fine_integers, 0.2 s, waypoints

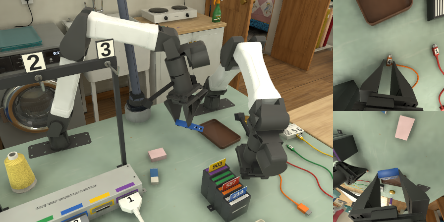R 254 60 120, 20 24 -95, -90 -34 -27, 50. L 396 205 18, -18 10 -98, 41 91 2, 22. Camera 856 -271 607, -76 35 -55, 41 91 1
25363,5988,12030,-23420,15807,-399,4955,39601,20512,1810,-6090,-28732,-939,2192

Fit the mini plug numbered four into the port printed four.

25363,5997,12029,-23451,15810,-400,3972,39331,20731,1946,-5968,-28618,-973,2190
